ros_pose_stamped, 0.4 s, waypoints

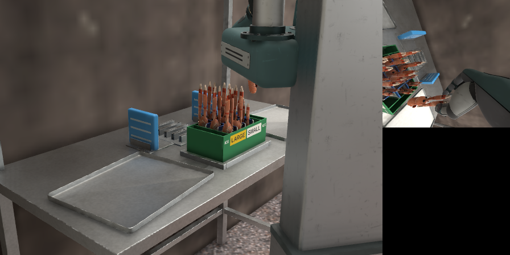R 512 -2 338, 36 -44 -82, 79 61 2, 13, tips 16 27 125, 15 64 125, 7 44 67. Base. Camera -738 449 522, 93 -20 -32, -21 -98 0
pose: {position: {x: 0.5118, y: -0.0023, z: 0.3376}, orientation: {x: 0.423, y: 0.856, z: -0.121, w: 0.270}}
gripper: {position: 0.0125}
thumb: {thumb_x: 0.0158, thumb_y: 0.0267, thumb_z: 0.1245}
index: {index_x: 0.0150, index_y: 0.0643, index_z: 0.1255}
middle: {middle_x: 0.0068, middle_y: 0.0442, middle_z: 0.0673}
base: {forward: 0.0000, left: 0.0000, turn_left: 0.000}

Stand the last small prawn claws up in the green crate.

pose: {position: {x: 0.5170, y: -0.0103, z: 0.3381}, orientation: {x: 0.505, y: 0.834, z: -0.092, w: 0.202}}
gripper: {position: 0.0000}
thumb: {thumb_x: 0.0159, thumb_y: 0.0320, thumb_z: 0.1234}
index: {index_x: 0.0154, index_y: 0.0600, index_z: 0.1244}
middle: {middle_x: 0.0067, middle_y: 0.0436, middle_z: 0.0667}
base: {forward: 0.0001, left: 0.0000, turn_left: 0.000}
